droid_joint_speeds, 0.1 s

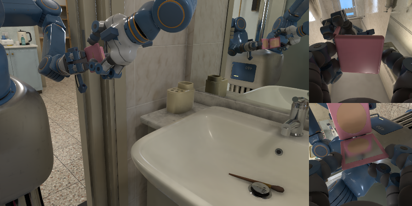R joints 41 18 2 121 22 81 42, 264 -237 1133, -23 86 -45, -12 -48 -87, 46, tips 0 -36 115, 17 43 118, -15 22 113. L joints 21 74 30 136 107 59 53, 299 -155 1108, 18 -95 24, 98 18 0, 63, tips 0 42 116, 16 -43 117, -14 -44 117. Torso joints 282. Camera -6 -704 1196, 66 67 -33, 72 -69 2

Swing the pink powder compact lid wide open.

[0.00, 0.00, 0.00, 0.00, 0.00, 0.00, 0.00, 0.73, 0.000, 0.000, 0.000, -0.021, -0.002, -0.008, 0.000, 0.000, 0.000, 0.04, -0.02, -0.03, 0.02, -0.06, 0.01, 0.02, 0.36, 0.000, 0.082, 0.000, -0.008, -0.072, 0.000, -0.009, -0.072, 0.000, 0.000]
